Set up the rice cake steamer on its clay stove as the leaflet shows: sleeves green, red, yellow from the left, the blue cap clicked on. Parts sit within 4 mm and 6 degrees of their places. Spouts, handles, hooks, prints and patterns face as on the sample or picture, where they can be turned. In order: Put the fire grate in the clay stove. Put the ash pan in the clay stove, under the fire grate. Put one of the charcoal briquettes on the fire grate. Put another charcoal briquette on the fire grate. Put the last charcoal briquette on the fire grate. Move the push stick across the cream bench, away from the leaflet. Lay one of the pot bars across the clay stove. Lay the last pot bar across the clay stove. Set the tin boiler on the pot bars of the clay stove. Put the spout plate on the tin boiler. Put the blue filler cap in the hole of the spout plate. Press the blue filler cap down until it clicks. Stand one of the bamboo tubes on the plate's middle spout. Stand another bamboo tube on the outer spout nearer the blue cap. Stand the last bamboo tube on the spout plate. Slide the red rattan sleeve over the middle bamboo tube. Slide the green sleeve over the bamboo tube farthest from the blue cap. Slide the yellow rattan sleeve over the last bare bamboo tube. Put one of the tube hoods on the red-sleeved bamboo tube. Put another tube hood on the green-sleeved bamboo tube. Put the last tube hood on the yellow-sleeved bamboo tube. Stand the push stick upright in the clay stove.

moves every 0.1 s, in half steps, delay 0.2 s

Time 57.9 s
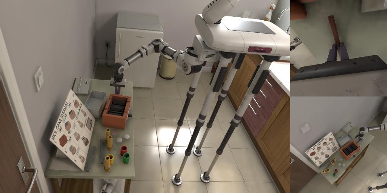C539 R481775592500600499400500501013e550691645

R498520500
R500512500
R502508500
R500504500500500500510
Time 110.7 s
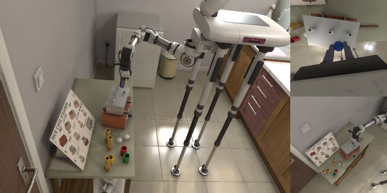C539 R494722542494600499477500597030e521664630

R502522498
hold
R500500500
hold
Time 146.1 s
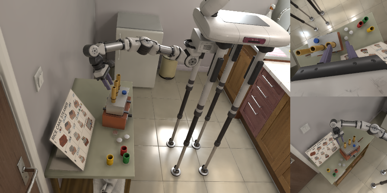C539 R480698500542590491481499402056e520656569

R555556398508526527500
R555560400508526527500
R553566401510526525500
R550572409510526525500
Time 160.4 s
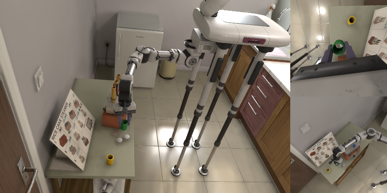C539 R499721469505598482404499472037e517667568

R461418602512504503500e498442564
R459418603512504503500e502446564
R459422603512504501500e506452561
R457424601512504501500e508458559
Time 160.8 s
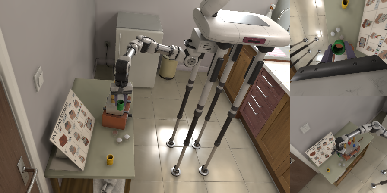C539 R492704490501599490403499475037e517656581

R459432597510502501500e508464555
R466454582e506476553
R473482564
R483508539502500500500
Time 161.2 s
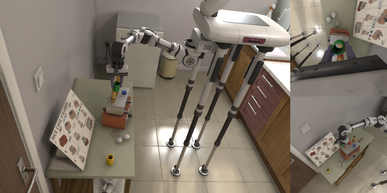C539 R484690509501600496403500476037e518649593

R493522518
R500518504
hold
hold
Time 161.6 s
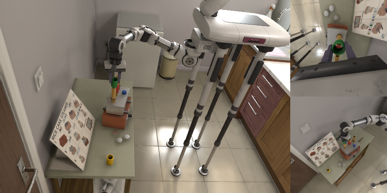C539 R482693514501600497403500476037e518650598

hold
R498506498
R498512498
R500514500
R500512502
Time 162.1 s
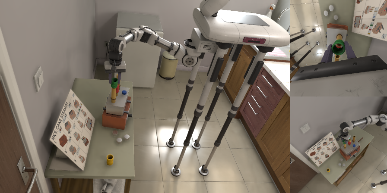C539 R481694514501600497403500476037e517651598

R498508506
R497506510
R497504508496500500500
R500506504490500499500
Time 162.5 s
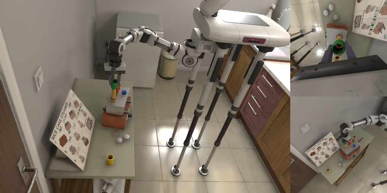C539 R481696515501600497403500476037e517652599

R500506502484500497500
R500506504478500494500e499518542
R498508506474502492500
R498508506472502494500
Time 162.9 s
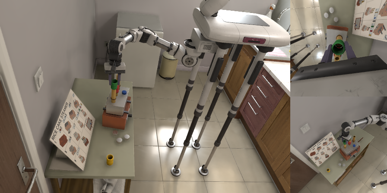C539 R481697516503599487403499476037e517655605

R498506504482500497500
hold
R502500498
hold
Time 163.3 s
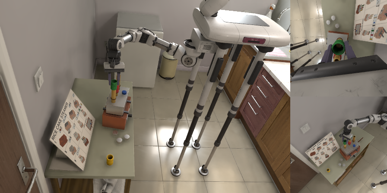C539 R481698517505596474403499477037e517659612

R500502500
R500512500
R500524500
R500534500
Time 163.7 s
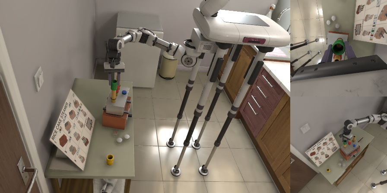C539 R481699517505596474403499477037e516660612

R498540502e498514506
R500544502e497516508
R500546500e497520508
R500544500e498520506
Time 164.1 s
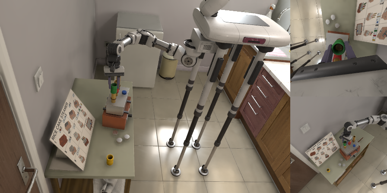C539 R481708517505597474403499477037e516663613

R500538500
R500526500
R500514500
R500508500
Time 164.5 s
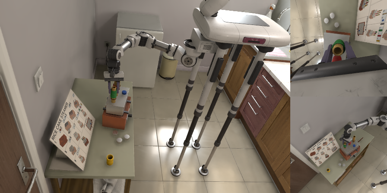C539 R481715517505597474403499477037e515667614

R500504500500500500508
hold
hold
hold
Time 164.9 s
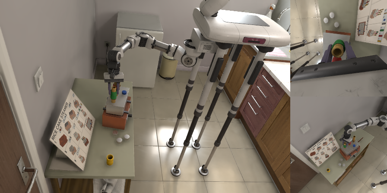C539 R481716517505597474403499477038e515667614

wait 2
R500486504
R499472508
R497454512
R497448510e506474502
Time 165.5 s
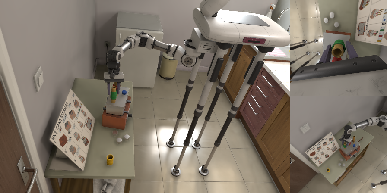C539 R481714518505597474403499477045e515666614

R500466494e503478492
R504494472498504500510e497492480
R508526442496510498500e491512463
R512546421492516497500e487522453
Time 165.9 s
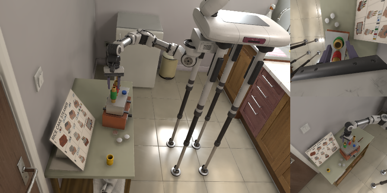C539 R481706518505596474403499477045e516663613

R517560403488526499500e487528451
R517568395486536499500e490530449
R518570389484542499500e490534441
R516570389482544501500e494528441
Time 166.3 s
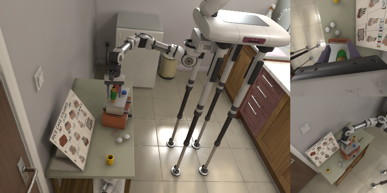C539 R483718498501594467400499495055e513668603

R516570389482544503500e496530436
R516570391482542505500e499530428
R514572391484536505500e504530416
R512576393486530505500e510532410
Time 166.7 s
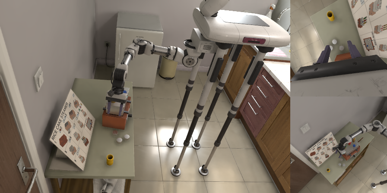C539 R486730478491590458402500522055e512674589

R511580395490520503500
R509584398496510502500
R502586412
R497580430e534548420
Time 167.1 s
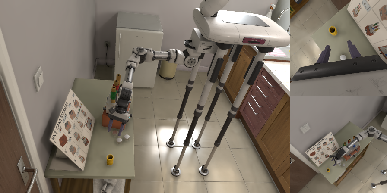C539 R488746456480586454408500539055e516683569

R493560453
R492538473
R495520490
R496506498
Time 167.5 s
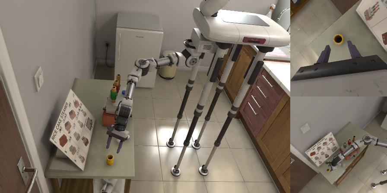C539 R488761443480587454408500540055e521691556

hold
hold
R498510496
R495520490
